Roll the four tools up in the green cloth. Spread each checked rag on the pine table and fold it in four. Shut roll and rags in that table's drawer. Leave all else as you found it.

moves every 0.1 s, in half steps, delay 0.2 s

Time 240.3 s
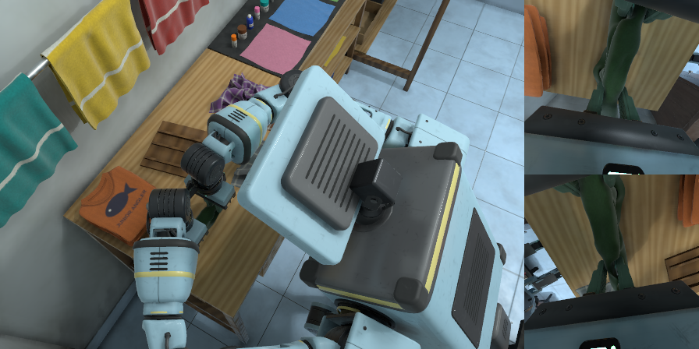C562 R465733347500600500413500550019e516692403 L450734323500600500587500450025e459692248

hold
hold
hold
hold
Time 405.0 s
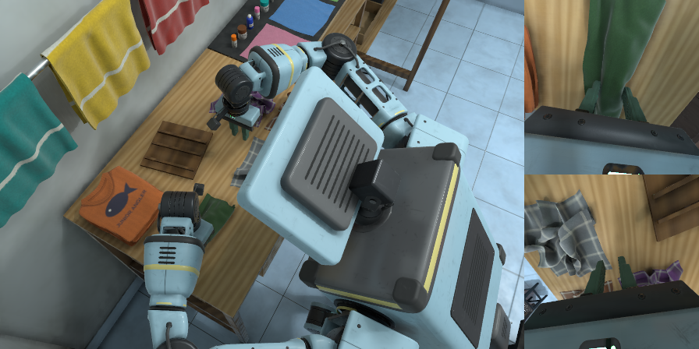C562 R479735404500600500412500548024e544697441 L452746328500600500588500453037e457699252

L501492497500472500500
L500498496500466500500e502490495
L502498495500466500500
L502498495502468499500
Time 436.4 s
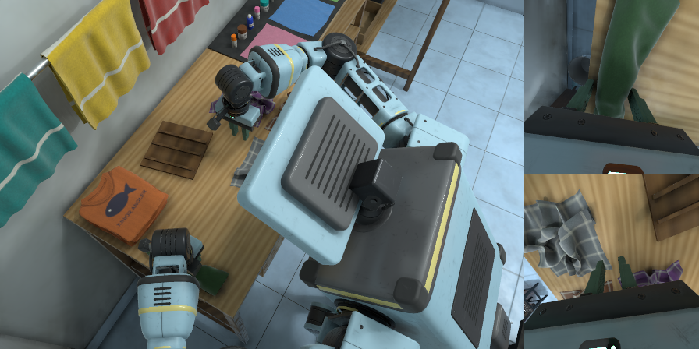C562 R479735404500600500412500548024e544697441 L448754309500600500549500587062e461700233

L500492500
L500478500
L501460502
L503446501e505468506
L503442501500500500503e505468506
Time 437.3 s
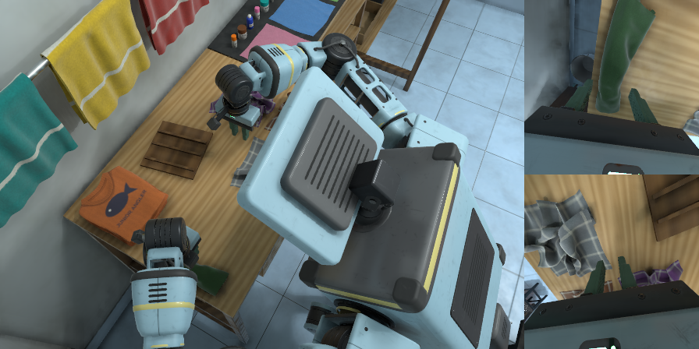C562 R479735404500600500412500548024e544697441 L449739310500600500549500587065e462693234

hold
L500500500
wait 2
R502500499500492500500 L506500504498516501497
R508500499500484500500 L512500508498532501500
R514500498500482500500 L522500514500538500500
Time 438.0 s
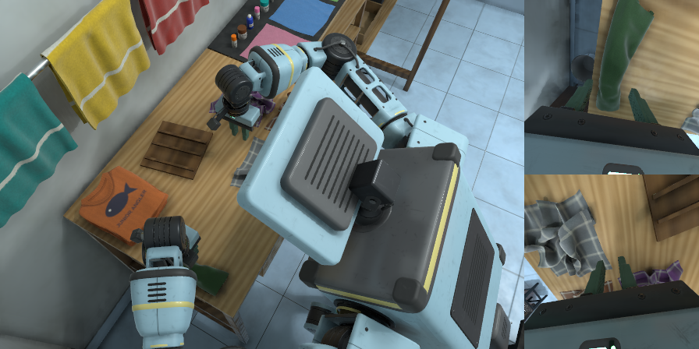C562 R479735404500600500411500546024e544697441 L449738310500600500553500585065e462693235

R518500496500482500500 L530498519500538500497
R524500494500482500500 L539498524500538500500
R528500494500482500500e520496511 L545498528500538500497e497488523
R532500494500482500500 L550500535500538500500
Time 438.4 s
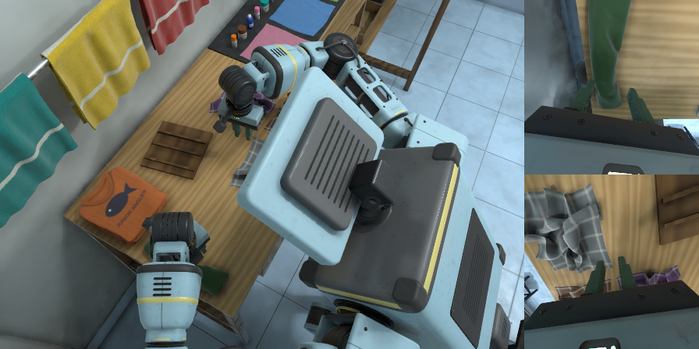C562 R483735403500600501406500534024e547698443 L454738313500600500573500569059e461693238

R534498493500482500500 L556498537500538500497
R535500491498482501500 L558500538499538498500
R537500490497482499500 L558500538500538500497
R536500493499482498500 L556498538500538500500
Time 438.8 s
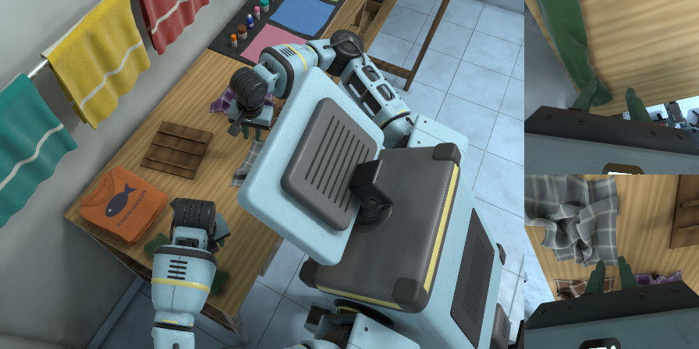C562 R491735401499600500402499519024e551698446 L467738322500600500591500541053e460691246

R535500491500482500500 L555498539500538500497
R533500490500482500500 L551500536500538500500
R531500491500482500500 L548500533500538500497e501494546
R529502491500482500500 L545502532499538498500e502492545
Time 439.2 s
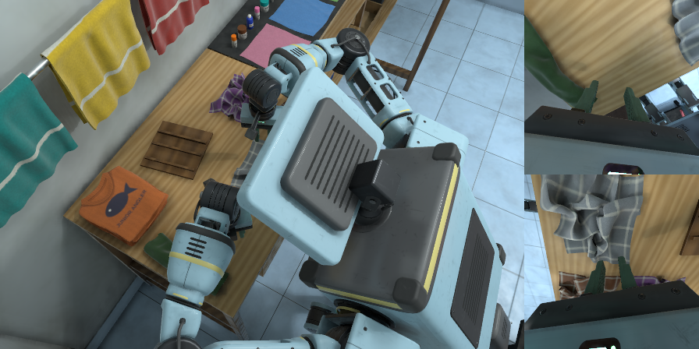C562 R498735399499600500400499507024e555699448 L478738329499600500599501516047e459690256

R529504491499482498500 L544506535499536498497
R528510490499484498500 L545510537502534499500
R530514489500484500500e517502508 L546512539502534499497
R532516488500484500500 L548514538500536500500
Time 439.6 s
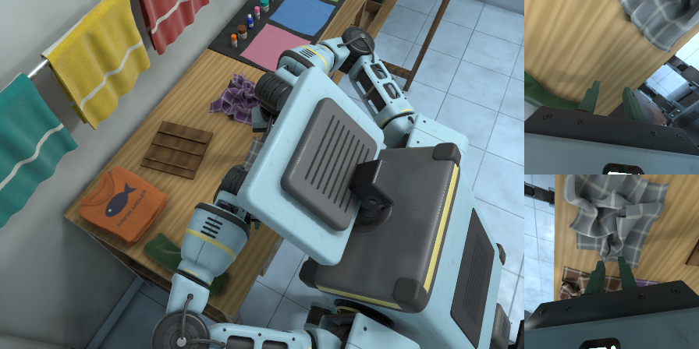C562 R505736397500600500400500492024e558700450 L489739338500600500599500485041e460690267

R532516488500484500500 L548516540500534500497
R532520488500482500500 L547518541500534500500
R530520489500482500500 L543518538500534500497
R528520490500484500500 L541518534500534500500
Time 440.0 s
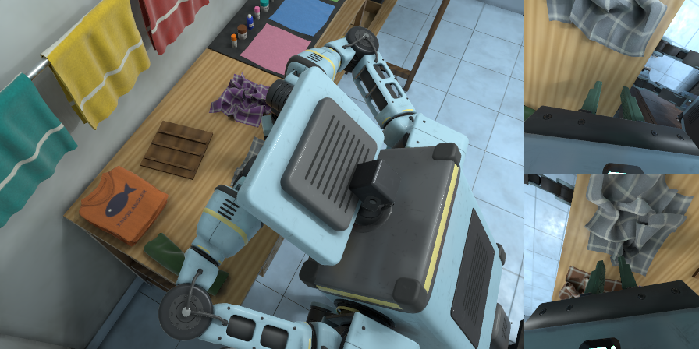C562 R512740394500600500402500479024e562701451 L500742347500600500591500459035e461692280

R525518491500484500500 L538518531502536499497e516504545
R521516493499484498500 L532516527502536499500e512504536
R516514493499484498500 L525512522500534500497
R513510494500482500500 L518508516500534500500
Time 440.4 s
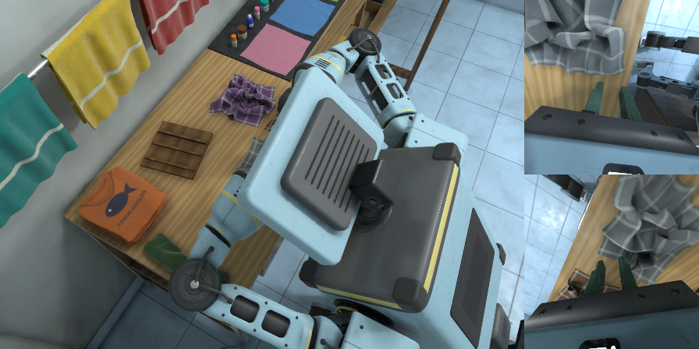C562 R518744393500600500406500467024e564703452 L508746354500600500577500436029e464693290

R507506497500484500500 L509506511500532500500
R504504498500490500500 L504504505500520500500
hold
hold
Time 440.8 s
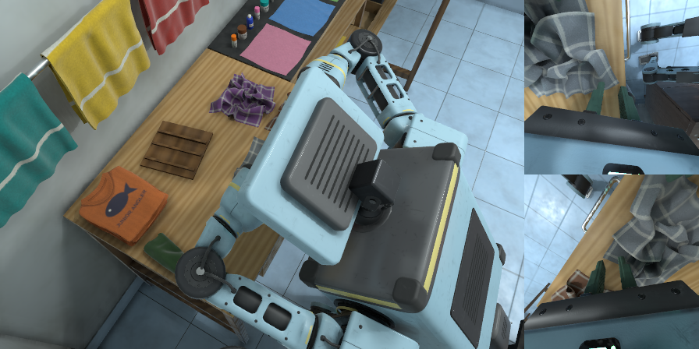C562 R520746392500600500410500457024e564704453 L510748356500600500561500421026e466695294

L500500500500500500497
hold
R500500500500500500497
R500506500500500500497 L500506500
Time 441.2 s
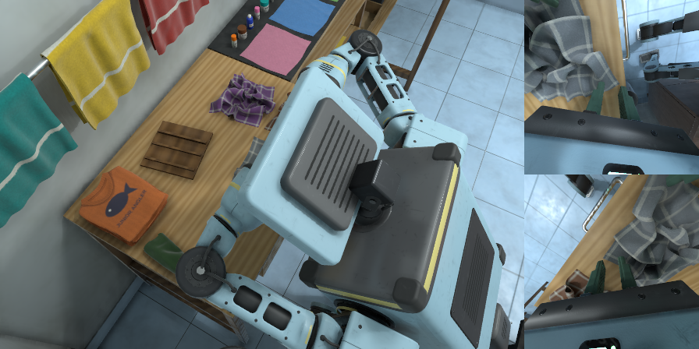C562 R520746392500600500410500457024e565704453 L510748356500600500561500421023e466695294

R500516500500498500500 L500516500
R501526502500496500500 L498524501
R501530502 L498528501500498500497
R501526502500498500500e506510504 L498524501
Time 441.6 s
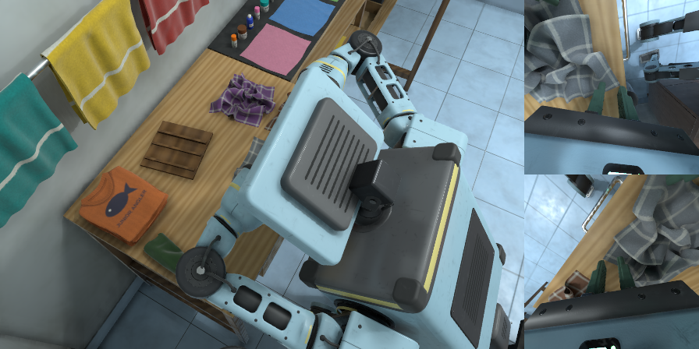C562 R520749392500600500411500455021e565706453 L510751356500600500561500421023e465697294

R500520500500496500497e503504501 L498518501
R500512500 L498510501
L500504500500500500497
L500504500500500500496
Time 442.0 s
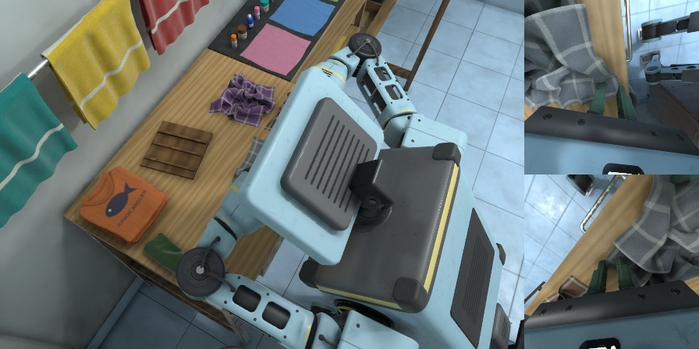C562 R520753392500600501411500454018e565708453 L510754356500600500562500421020e465699294

hold
L500504500500500500503
R500504500500500500497 L498504501500500500497
R499504498 L496504502500500500497
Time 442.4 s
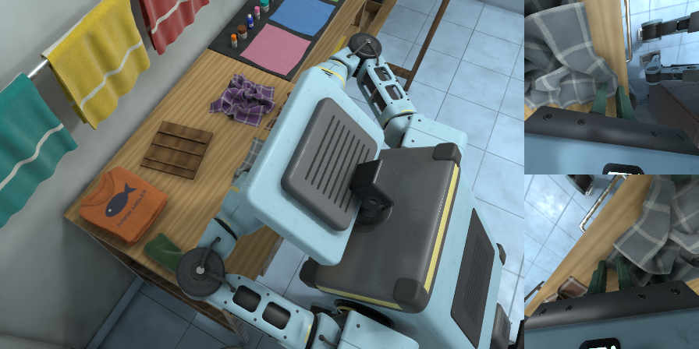C562 R520753392500600500411500454018e565708453 L510754356500600500562500421019e465699294

R497504497499500498497 L495504504500500500497
R495504498 L495504504
R495504498500500500497 L495504504500500500497
R495504498 L497504503
